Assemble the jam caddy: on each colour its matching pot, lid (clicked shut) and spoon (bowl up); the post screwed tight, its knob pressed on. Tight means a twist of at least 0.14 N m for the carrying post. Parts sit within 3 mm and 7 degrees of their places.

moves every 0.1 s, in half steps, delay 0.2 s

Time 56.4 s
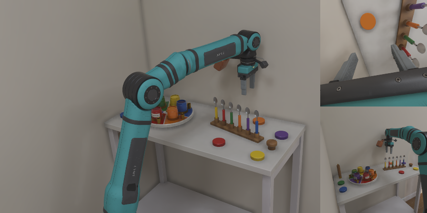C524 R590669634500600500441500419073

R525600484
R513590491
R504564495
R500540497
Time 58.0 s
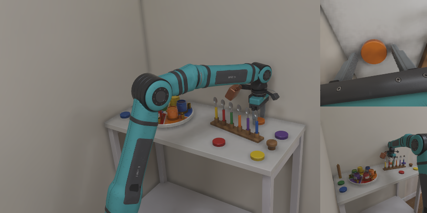C524 R597702630500600500441500419073

hold
R499496498502500499469
hold
hold
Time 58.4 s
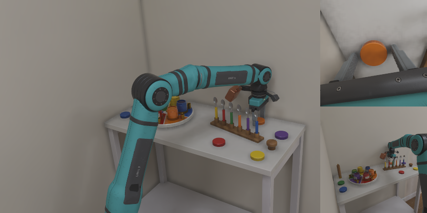C524 R597703630500600500441500419060

hold
hold
hold
R496484498
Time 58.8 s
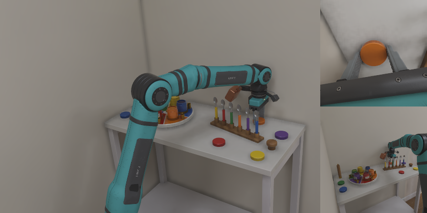C524 R597703630501600500441501419053

R496466498500502500500
R494434499
R494408499501504502500
R487388500502508503500
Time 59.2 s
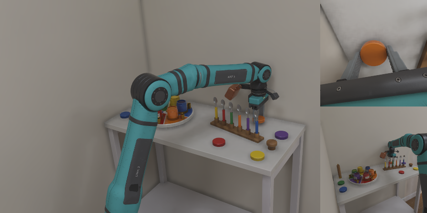C524 R597698630500600500441500420053

R478382501502512503500
R466382506502514503500
R452388508503514503500
R434400511504516505500
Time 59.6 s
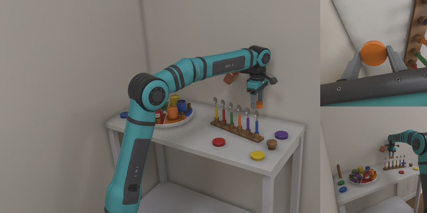C524 R593677631499600502435501424053

R416416513504516504500
R399442518504516504500
R387468519503516503500
R380492521504516504500
